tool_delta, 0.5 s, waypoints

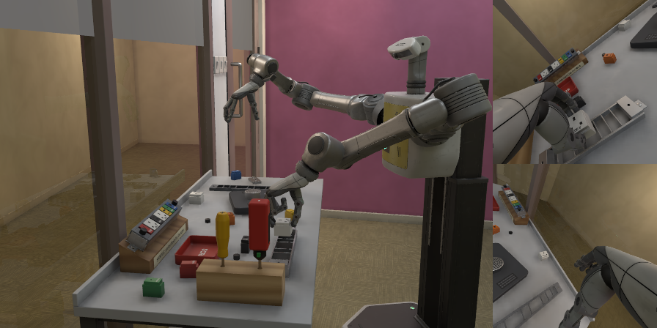R -17 230 1969, 0 100 0, -96 0 -29, 104, tips 9 -10 133, 25 112 135, 7 113 135, -11 113 131. L 93 434 1278, 0 100 0, 98 0 -18, 40, tips 14 -22 134, 25 -78 136, 6 -78 135, -11 -47 60. Base. Camera 1325, 0 21 98, 100 2 0

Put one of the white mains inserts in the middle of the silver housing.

R500500500500500500500 L494501508500499500484t501484497i499507499m500508498r500501500 B500500500
